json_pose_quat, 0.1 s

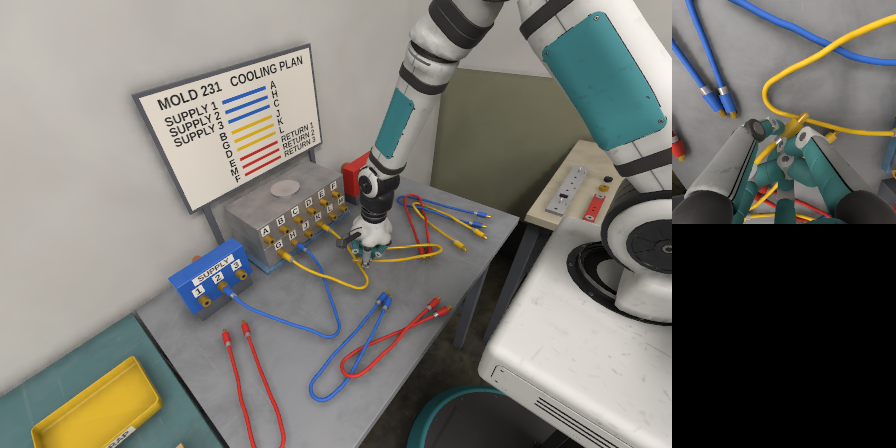R 514 14 73, 11 5 -99, 48 -88 0, 13, tips 0 -12 147, -14 4 119, 10 13 149, -6 14 148, 20 7 91. Base. Camera 140 459 678, 57 -53 -63, -73 -68 -9
{"arm": {"position": [0.514, 0.014, 0.073], "rotation": [0.013, -0.967, -0.249, -0.059], "gripper": 0.013, "thumb": [0.000, -0.012, 0.147], "index": [-0.014, 0.004, 0.119], "middle": [0.010, 0.013, 0.149], "ring": [-0.006, 0.014, 0.148], "little": [0.020, 0.007, 0.091]}, "base": [0.000, 0.000, 0.000]}

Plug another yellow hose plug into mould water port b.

{"arm": {"position": [0.547, 0.040, 0.083], "rotation": [0.010, -0.987, -0.146, -0.058], "gripper": 0.001, "thumb": [0.000, 0.009, 0.133], "index": [-0.016, 0.006, 0.116], "middle": [-0.001, -0.002, 0.139], "ring": [0.001, -0.002, 0.139], "little": [0.020, 0.007, 0.094]}}
